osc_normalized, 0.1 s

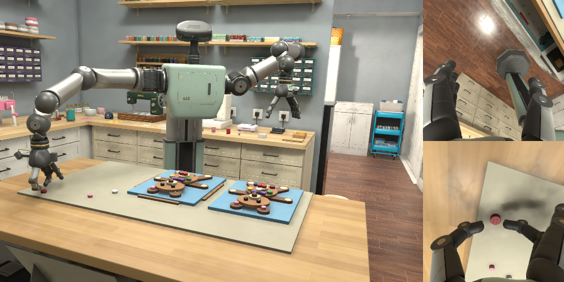R 505 -672 887, 1 0 -100, -94 34 -1, 31, tips 0 -25 129, 23 102 129, 0 24 130, -23 103 129. L 373 349 1134, 0 0 -100, 0 -100 0, 126, tips 0 76 145, 23 -74 147, 0 -74 147, -23 -74 147. Base. Camera 1846 -493 1324, -93 31 -19, 31 95 4

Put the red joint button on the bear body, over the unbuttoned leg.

[-0.001, 0.004, -0.003, 0.000, 0.000, 0.000, 0.51, 0.000, 0.000, 0.000, 0.000, 0.000, 0.000, 0.000, 0.000, 0.000, 0.000, 0.000, 0.000, 0.000, 0.000, 0.000, 0.000, 0.000, 0.000, -1.00, 0.000, 0.000, 0.000, 0.000, 0.000, 0.000, 0.000, 0.000, 0.000, 0.000, 0.000, 0.000, 0.000, 0.000, 0.000]
